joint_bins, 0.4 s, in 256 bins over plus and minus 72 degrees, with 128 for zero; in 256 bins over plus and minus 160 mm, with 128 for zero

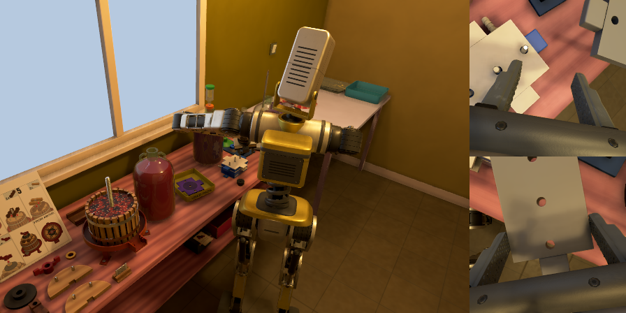R joints 58 0 -57 64 -113 84 -52, 485 92 141, -9 43 -90, 98 22 1, 89. L joints 48 65 -82 138 22 -76 -81, 371 213 127, 57 0 -82, 26 -95 18, 57. Torso joints 443. Base. Camera -1122 -25 999, 84 17 -52, 23 -97 7

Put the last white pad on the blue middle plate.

132 120 123 112 137 134 94 184 125 99 138 118 160 94 168 133 128 128 128 128
